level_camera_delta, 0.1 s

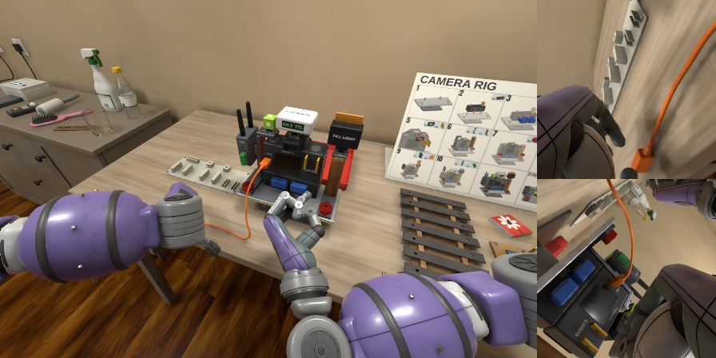R 69 287 291, 51 -27 81, -85 0 53, 0, tips 21 44 80, 17 48 124, 6 44 74, -10 40 66. L -234 416 359, -66 73 17, -17 7 -98, 14, tips 17 -26 107, 17 -67 108, 6 -43 74, -10 -40 66. Base. Head 0 40. Camera 439, 0 64 77, 100 0 0

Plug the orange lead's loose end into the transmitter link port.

R500500500t500500500m500500500r500500500 L500512500500499500501t500500500i500500500r500500500 B500500500
